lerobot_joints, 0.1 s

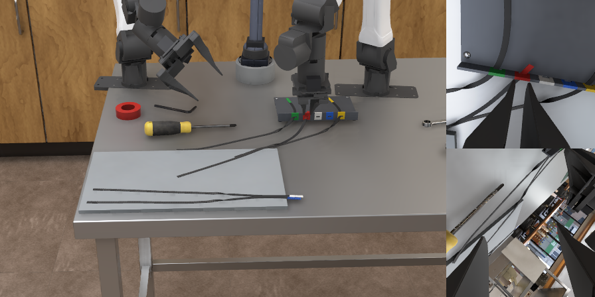R joints 27 -36 159 -1 62 29, 253 -93 81, 46 75 -47, -42 65 63, 75. L joints 35 7 117 57 91 43, 255 132 29, 1 2 -100, -13 99 2, 13. Camera 1754 105 754, -87 -9 -48, -10 99 -1
{"right_j1.pos": 26.7, "right_j2.pos": -35.6, "right_j3.pos": 158.6, "right_j4.pos": -0.6, "right_j5.pos": 62.2, "right_j6.pos": 29.3, "right_grip.pos": 100, "left_j1.pos": 35.1, "left_j2.pos": 7.0, "left_j3.pos": 116.6, "left_j4.pos": 56.8, "left_j5.pos": 91.4, "left_j6.pos": 42.6, "left_grip.pos": 17}

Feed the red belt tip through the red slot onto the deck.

{"right_j1.pos": 26.7, "right_j2.pos": -35.6, "right_j3.pos": 158.6, "right_j4.pos": -0.6, "right_j5.pos": 62.2, "right_j6.pos": 29.3, "right_grip.pos": 100, "left_j1.pos": 38.4, "left_j2.pos": 0.7, "left_j3.pos": 120.8, "left_j4.pos": 54.9, "left_j5.pos": 94.3, "left_j6.pos": 45.5, "left_grip.pos": 30}
